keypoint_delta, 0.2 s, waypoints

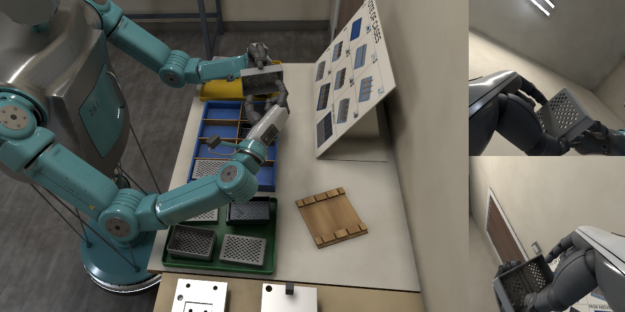R 22 559 652, -10 0 99, 90 -43 9, 38, tips 15 11 125, 15 83 125, 6 44 74. L 16 556 704, 10 0 -99, 0 100 0, 38, tips 15 -10 124, 15 -82 125, 6 -45 62. Base. Camera 826, -6 76 64, 100 8 0

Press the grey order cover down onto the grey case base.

R500501504504497501496501500t500503500i500495500m500500500 L500500500500485500500515500t501489499i501510499m500500500 B500500500
